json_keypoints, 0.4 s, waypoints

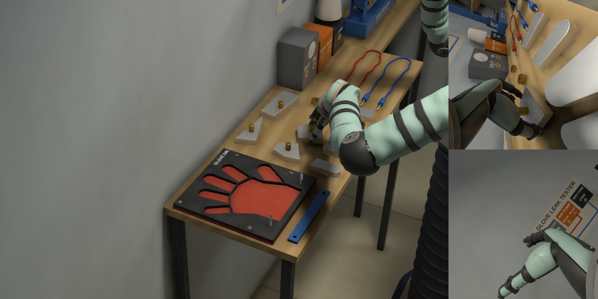R 480 -73 482, 59 79 17, 81 -59 -5, 81, tips 13 -10 103, 18 89 104, 3 89 105. L 501 54 20, 38 18 -91, -42 91 0, 39, tips 13 -4 105, 13 -75 105, 6 -37 57. Base. Camera -44 1471 1096, 40 -69 -60, -87 -49 -2
{"right": {"points": [410.0, -168.3, 461.6, 439.5, -43.6, 484.0, 520.9, -102.6, 479.2], "thumb": [12.6, -10.2, 103.3], "index": [17.8, 89.0, 104.3], "middle": [3.4, 89.5, 105.3]}, "left": {"points": [455.8, 33.0, 129.2, 488.7, 81.1, 20.2, 513.5, 27.3, 20.0], "thumb": [12.7, -3.7, 104.7], "index": [13.1, -74.5, 105.4], "middle": [5.5, -36.6, 57.0]}, "base": [0.0, 0.0, 0.000]}

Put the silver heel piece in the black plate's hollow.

{"right": {"points": [410.0, -168.4, 461.7, 439.6, -43.7, 483.9, 520.9, -102.8, 479.3]}, "left": {"points": [455.9, 33.3, 171.9, 492.3, 74.4, 62.9, 510.6, 33.9, 62.8], "thumb": [13.8, -27.2, 102.8], "index": [14.7, -50.9, 103.1], "middle": [5.5, -36.7, 53.6]}, "base": [-0.1, -0.4, 0.000]}
